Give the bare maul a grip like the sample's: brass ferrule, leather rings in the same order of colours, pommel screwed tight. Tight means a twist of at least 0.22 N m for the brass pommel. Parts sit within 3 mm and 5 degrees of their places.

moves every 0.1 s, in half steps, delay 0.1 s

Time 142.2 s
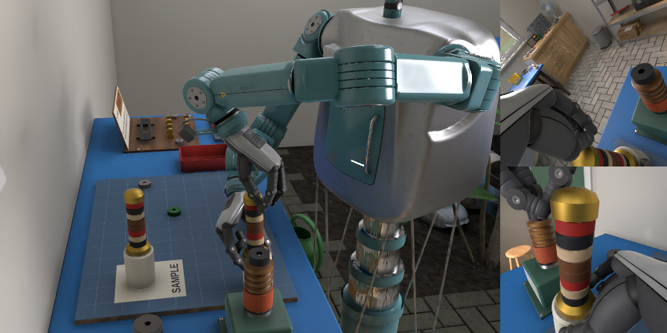C525 R504652472547570447426499433035t515511624i516576625m507545563e512633584 L506620469501600499407501536000t517450621i525444626m506443625e543556452

Lt499505501i499505498m500503499
L499502502502500501500t499508501i499502498m500501499
L499496502t498519503i500492500m500492501
L499488502501500503500t499526504i500481501m500484501
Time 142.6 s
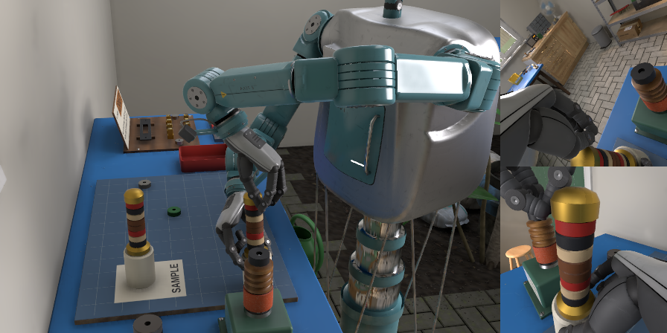C525 R503652472547570447426499433035t515511624i516576625m507545563e513633584 L506620469500600500407500536000t517451621i525444626m506443624e544556452

L497482501t498530503i499478500m500479500
L497476501t497530501m500485500e500482504
L497470501t495529500e502466512
L500470500t496516499e505466509
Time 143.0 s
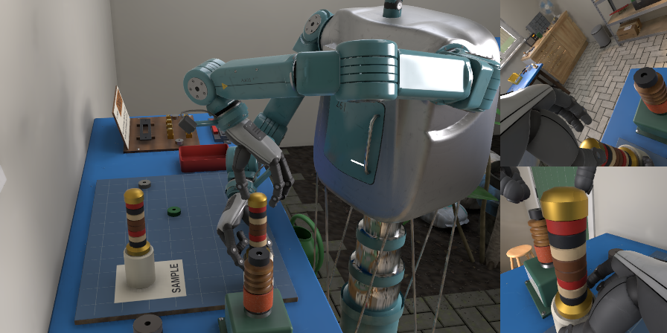C525 R505653471548570447426499432035t516512624i517577626m507545563e513633584 L505615469499600500407499536045t517482624i524422626m506422625e544554452

L500474500t499502500e505478504
L500482500t500495501e504488502
L501492498t501494501
L500498500
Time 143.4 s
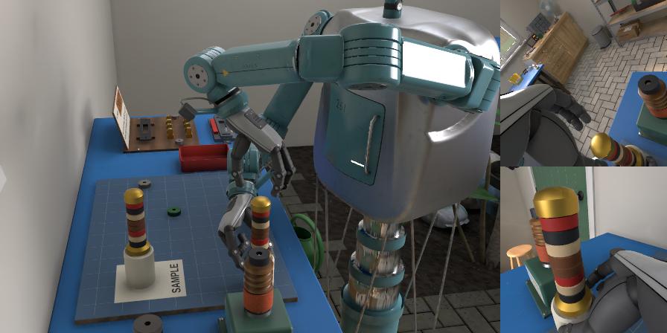C525 R505653471548570447426499432035t517512624i517578626m507545563e513633584 L506611469499600500407499536052t515487625i524421626m506421625e545549453

hold
hold
L500506500
L500514500
L500522500
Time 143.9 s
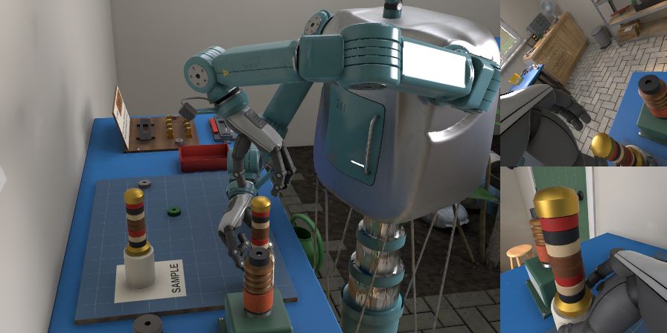C525 R505653471548570447426499432035t517512624i517578626m507545563e513633584 L506611470499600500407499536050t515486625i524421626m506421625e545549453

L500530500
L500534500
L498532499
L498524499
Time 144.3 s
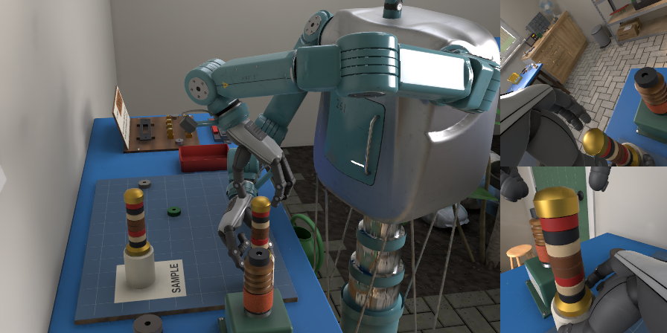C525 R505653471548570447426499432035t517512624i517578626m507545563e513633584 L506617470499600500407499536050t515486625i524421626m506421625e544552453

L500516500
L500510500
hold
hold
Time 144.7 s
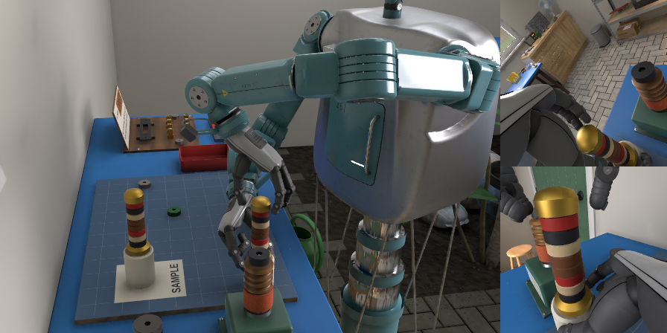C525 R505653471548570447426499432035t517512624i517578626m507545563e513633584 L506620470499600500407499536050t515486625i524421626m506421625e544554453

hold
L500500500500498500500i500501500m500501500
L498500499500496500500t500492499i500504499m500504499
L498500499500488500500t500498500i500502500m500502500e499496502
L500500500500478500500t500494499i500504500m500504499
Rt500533492 L500500500500456500500t501485497i499509499m500509498
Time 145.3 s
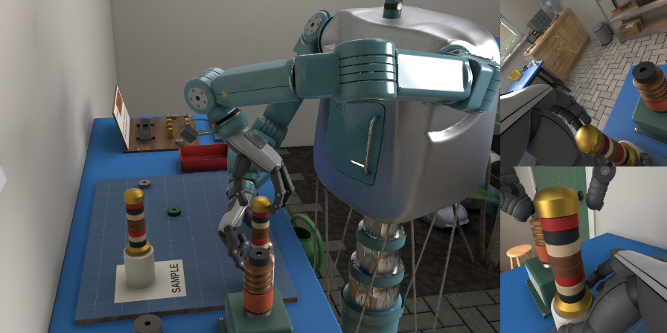C525 R505653471548570447426499432035t517512624i517577626m507545563e513633584 L506620470499600500405499532043t515482624i524423625m506423625e544554453

L501502498500434500500t500501500i500501500m500501500
L499500497500412500500e511512481
L500500500500398500500t499508501i500495500m500496501
L500500500500390500500i500498500e535502459
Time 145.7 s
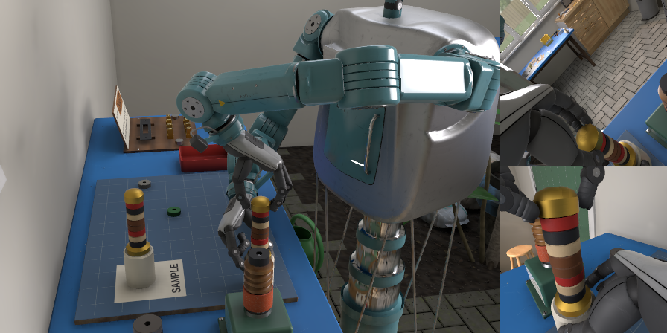C525 R505653471548570447426499432034t517512624i517578626m507545563e513633584 L506620469499600499401499489038t515479624i524426625m507426625e545556450

L501502498500388500500t500501500m500499500
L499500497500390500500
L501500498502390501500
L501500498502388501500
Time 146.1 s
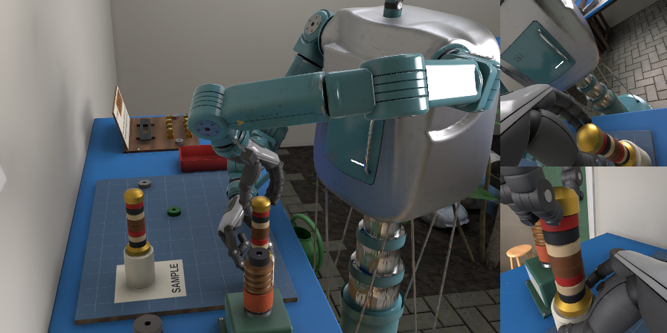C525 R505653471548570447426499432034t517512624i517578626m507545563e513633584 L506620469500600499446499416044t515483624i524424625m507424625e558557437

L501500498502388501500
L501500498500390500500e591482456
L500500500500394500500e585484465
L500500500502410501500
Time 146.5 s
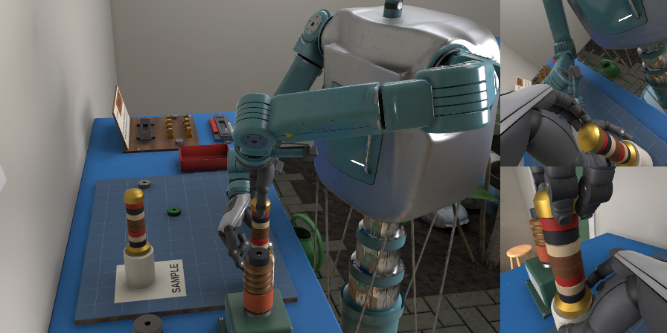C525 R505653471548570447426499432034t517512624i517578626m507545563e513633584 L506620469501600499514499401044t515483624i524424625m507424625e572556429

L500498500502434501500
L500498500502464501500
L499500502
hold
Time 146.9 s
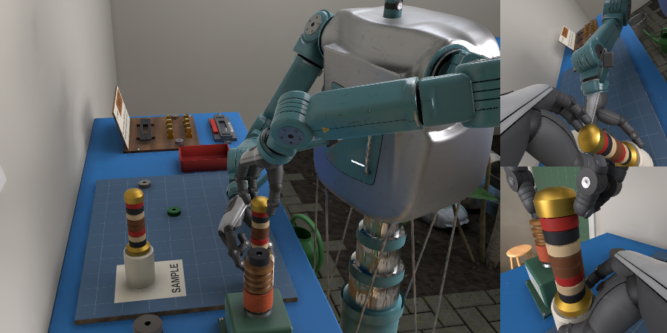C525 R505653471548570447426499432034t517512624i517578626m507545563e513633584 L506620469500600500559500419044t515483624i524424625m507424625e582553426

Rt499533493
hold
Lt500495500i500505500m500505500
hold
L501502498498502499500t500495500
